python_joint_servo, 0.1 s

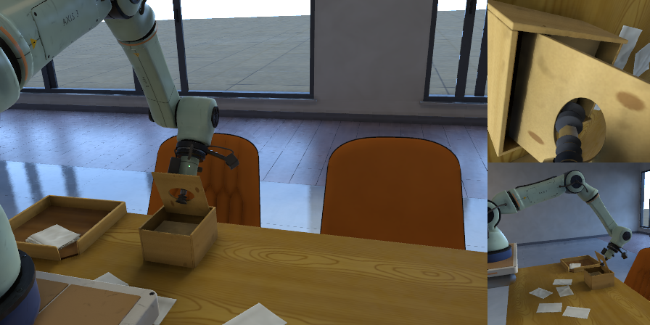R joints -5 67 3 75 2 74 -113, 791 -50 100, -61 1 -79, -70 -48 53, 40. Camera 23 -447 506, 89 29 -35, 30 -95 -5
arm.servo_j([-0.081, 1.178, 0.059, 1.316, 0.034, 1.297, -1.967])
arm.gripper.move(0.040)

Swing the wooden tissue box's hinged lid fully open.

arm.servo_j([-0.062, 1.266, 0.091, 1.157, 0.020, 1.523, -1.952])
